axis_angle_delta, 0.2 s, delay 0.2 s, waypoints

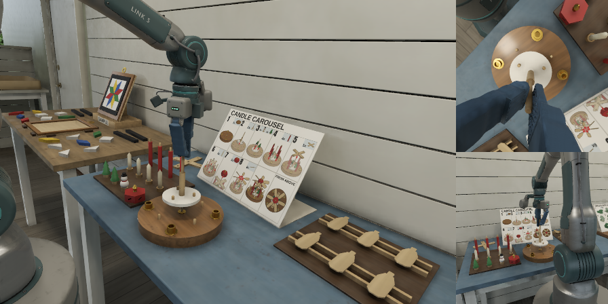R 422 -155 206, -1 1 -100, 96 27 0, 6. Base. Camera -133 -573 442, 84 44 -31, 48 -87 7

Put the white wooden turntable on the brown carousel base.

position: 0.0 0.0 -1.2; rotation: -0.14 -0.47 0.87 0.4; gripper: 0.0
base: 0.0 0.1 0.0
